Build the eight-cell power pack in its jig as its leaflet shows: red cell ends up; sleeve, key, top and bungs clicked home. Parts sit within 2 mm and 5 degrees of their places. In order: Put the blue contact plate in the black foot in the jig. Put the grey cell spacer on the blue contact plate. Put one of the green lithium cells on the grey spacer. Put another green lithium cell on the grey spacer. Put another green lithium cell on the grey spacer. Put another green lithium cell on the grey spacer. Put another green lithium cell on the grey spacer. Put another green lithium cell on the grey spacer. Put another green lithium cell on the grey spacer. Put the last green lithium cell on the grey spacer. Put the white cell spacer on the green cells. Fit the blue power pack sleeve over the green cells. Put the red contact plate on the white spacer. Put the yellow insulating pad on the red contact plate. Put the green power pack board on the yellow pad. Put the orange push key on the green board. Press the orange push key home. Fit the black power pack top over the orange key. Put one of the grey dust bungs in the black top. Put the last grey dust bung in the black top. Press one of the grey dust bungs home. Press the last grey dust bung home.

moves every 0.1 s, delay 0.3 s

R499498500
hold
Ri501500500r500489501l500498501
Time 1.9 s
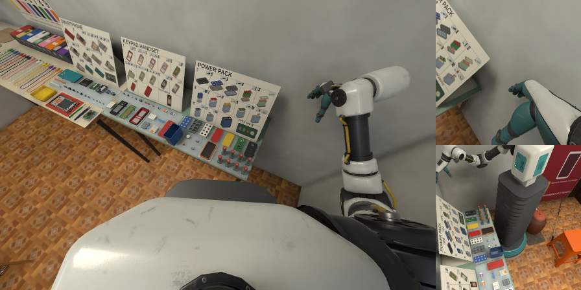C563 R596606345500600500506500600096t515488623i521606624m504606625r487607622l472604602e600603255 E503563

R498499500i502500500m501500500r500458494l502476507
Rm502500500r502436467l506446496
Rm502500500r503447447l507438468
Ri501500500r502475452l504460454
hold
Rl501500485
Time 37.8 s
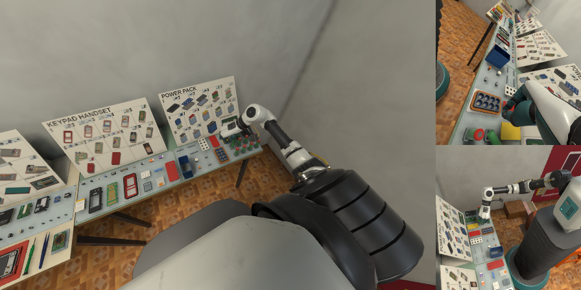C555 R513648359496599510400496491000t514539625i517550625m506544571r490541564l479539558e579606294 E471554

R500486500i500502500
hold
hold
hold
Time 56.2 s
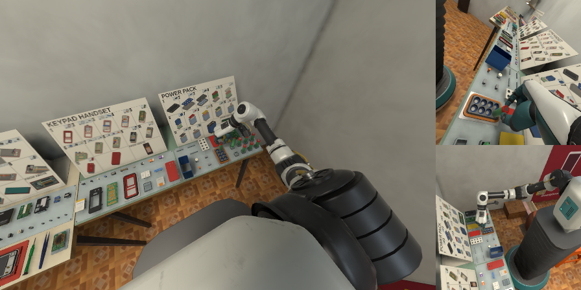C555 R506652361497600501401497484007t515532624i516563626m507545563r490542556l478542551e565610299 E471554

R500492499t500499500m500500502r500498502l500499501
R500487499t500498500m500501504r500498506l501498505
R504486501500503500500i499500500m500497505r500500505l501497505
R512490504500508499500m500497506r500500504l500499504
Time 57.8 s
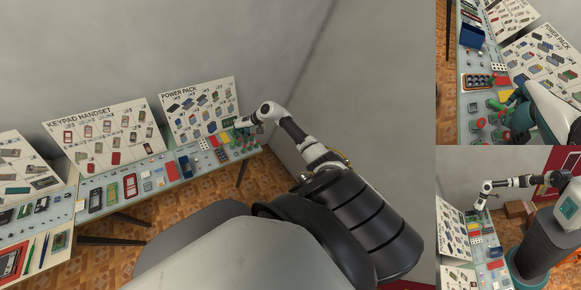C555 R532650370500600500406500535010t515529624i515565626m506543574r490540566l478539559e587599295 E471554

hold
R499499499t500498500i500502500
R499504499
R498509499
R498510499
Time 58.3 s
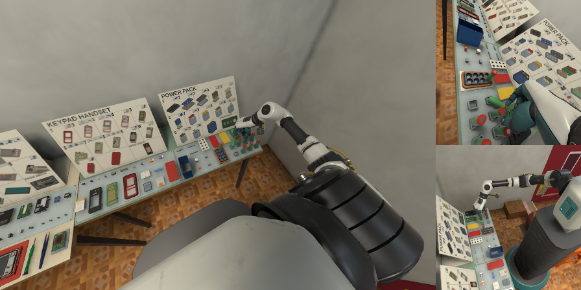C555 R533651371500600500407500536010t515529624i515565626m506543574r490540566l478539559e588598295 E471554

R499508499
hold
hold
hold
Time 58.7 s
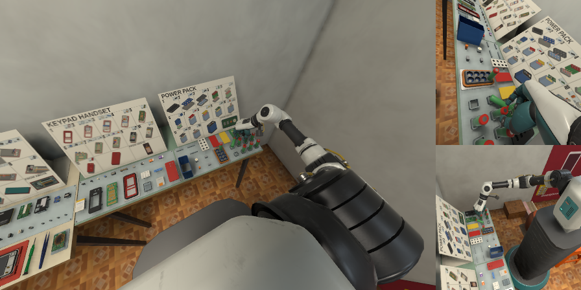C555 R532654371500600500407500536013t515527624i515567626m506543574r490540566l478539559e587600294 E471554

Rt500505500i500494500
hold
Rt500505500i500494500
Rt500504500i501494500
Rt500502499i500496499
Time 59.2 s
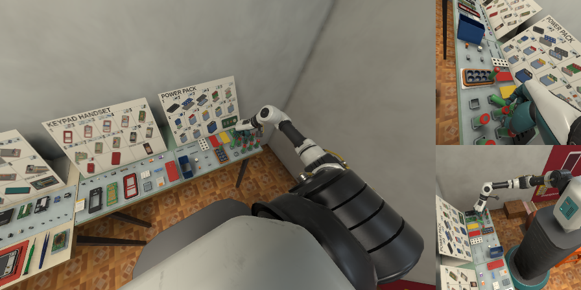C555 R532655370500600500407500536010t515529624i515564626m506543574r490540566l478539559e586600294 E471554

Rt500507498i501492497m500500498r500501498l501501498
Rt501509497i502491496m500500497r500500497
R499497500t501510497l501501497
R499494500i501492498m500500497r500500497
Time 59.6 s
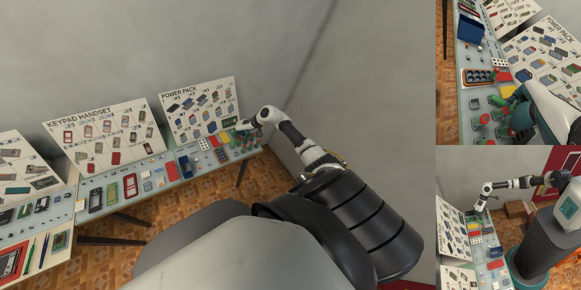C555 R532655370500600500407500536007t515530625i515561626m506543574r490540566l478539559e586600294 E471554

R499485499t501509498m500500497r500500497l501500498
R497478497i501491498m500500497l500500498
R487476490m500500497r500500497l500500498
R475480481501500501500
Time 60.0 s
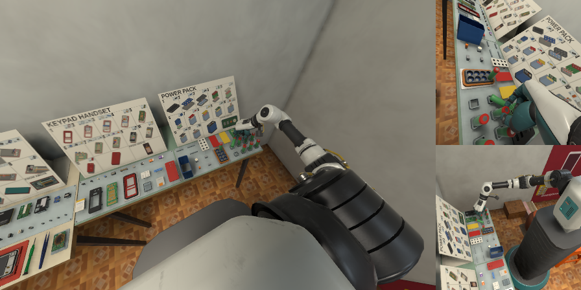C555 R532654371500600500407500536005t515532624i516561625m506544571r490540562l479540556e586600294 E471554

R462489472m500500497r500501497l500501498
R455496466
R452501466501500501500m500500497r500501498l500501498
R455504470502500501500
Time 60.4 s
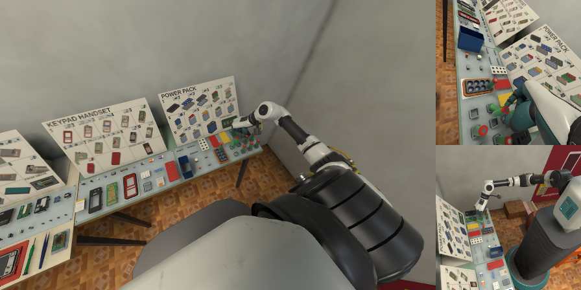C555 R526646366500600501407499536005t515532624i516560626m506544568r490540559l479540554e589598294 E471554

R462504480505500503500m500501497r500501499l500501498
R470503489509499504500
R481502498512499505500
R491502503512500505500t502509498r500501499
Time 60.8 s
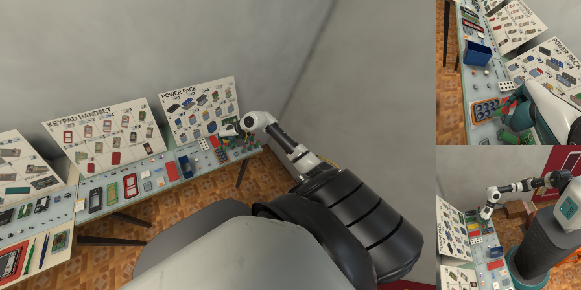C555 R509647354499600503407498536005t515532624i516560626m506544565r490541557l478541552e585605289 E471554

R497501504508500504500
hold
hold
hold
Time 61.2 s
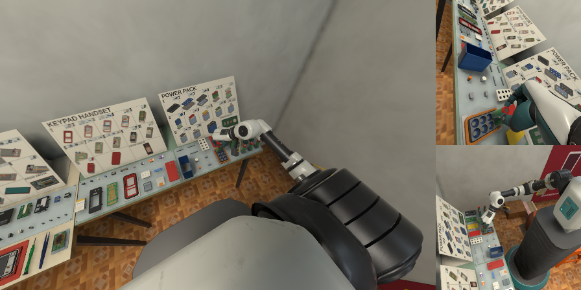C555 R503649355492598517407487535006t515532624i516560626m506545563r490542556l478542551e582610284 E471554

R498501501502501500500
R498503502
R498503502502500499500
R499502501
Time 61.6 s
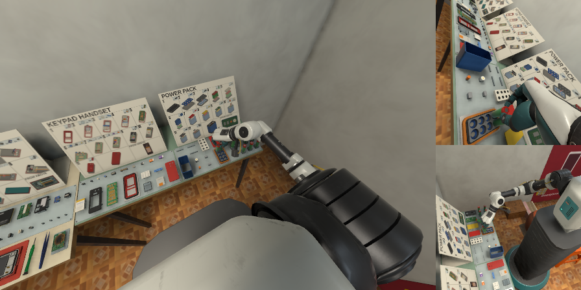C555 R503649355491598519407485534006t516532624i516560626m506545563r490543556l478542551e582610283 E471554

R499501499
R500501498499500500500
R498500501495500498500
R497500506491500496500
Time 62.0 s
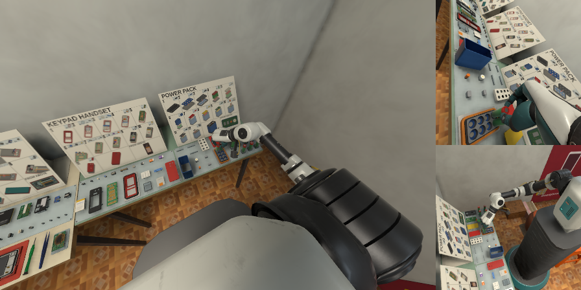C555 R502650356492597521407485534006t516532624i516560626m506545563r490543556l478542551e581611283 E471554

R495499509488500495500
R495500509488500494500
R496500506491500496500
R497501503495500497500
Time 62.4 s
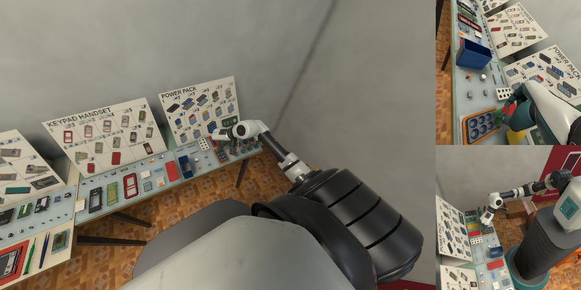C555 R502651357495599513407491535006t516532624i516560626m506545563r490543556l478542551e578612285 E471554

hold
hold
R500498499500501500500
hold
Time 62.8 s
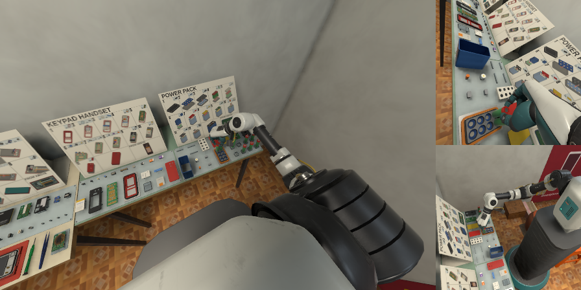C555 R501652359500600502407499536006t516532624i516560626m506545563r490543556l478542551e572613290 E471554

hold
hold
R499499499500499500500t500505499i500495499
Rt499500500i500499500
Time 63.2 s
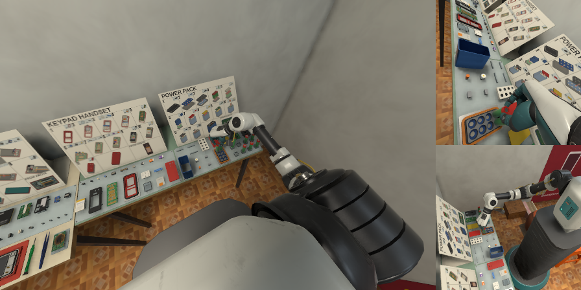C555 R501652359500600502407500536006t516532624i516560626m506545563r490543556l478542551e571613290 E471554

Rt500498500i500502500
R499497500t500496500i500504500
R499496500
R499494499i499504500m500500501
R500490499t500501500i500501500m500500502r500498503l500499501
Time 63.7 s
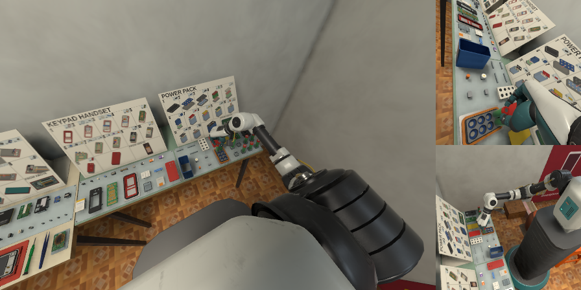C555 R501652359500600502407500536009t515530625i516562626m506545563r490543556l478542551e571613290 E471554

R501486499t500501500i500500499m500499507r500498506l501498505
R509488499m500499505r500499505l501497505
R519493499m500499507r500500503l501499506
R533498499499501500500m500500505r500500502l500499504
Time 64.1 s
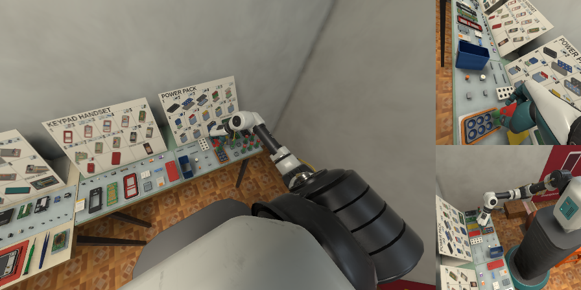C555 R501650359500600502407499536012t515528625i515566626m506545564r490541557l478541551e571612291 E471554

R544499499m500500505r500500502l500500503
R550500499m500500502
R552501499m500500502r500500502l500500501
R550501500499500500500r500500502
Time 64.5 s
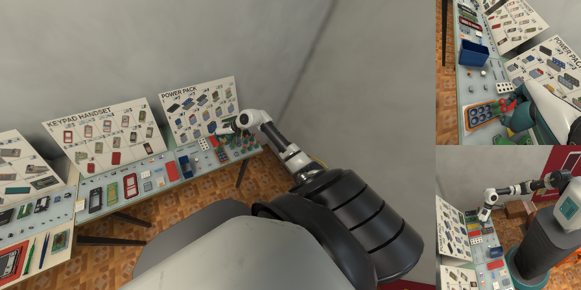C555 R510648359500600501407500536011t516528625i516565625m507543572r490541562l479539558e579608291 E471554

R545501500
R533503500r500500502
R521506499
R509504499
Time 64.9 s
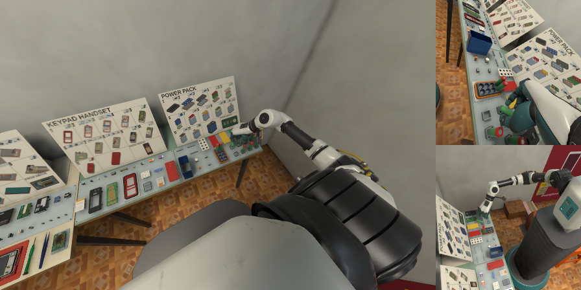C555 R529648359500600501407500536011t516528625i516565625m507543574r490541565l478539559e595595289 E471554

hold
hold
hold
R499505500t499498500i499502500
